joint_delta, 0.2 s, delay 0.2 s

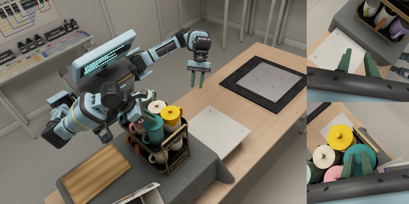R joints 137 22 -75 71 -72 85 -2, 561 -42 567, 29 48 -83, 86 -50 1, 17. L joints 143 70 -97 101 -57 80 -29, 477 309 453, 24 -52 -82, -91 -42 0, 31. Torso joints 449. Base. Camera 1081 -349 1237, -61 38 -69, 65 74 -16

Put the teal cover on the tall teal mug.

R492507499516496491502483 B500500500
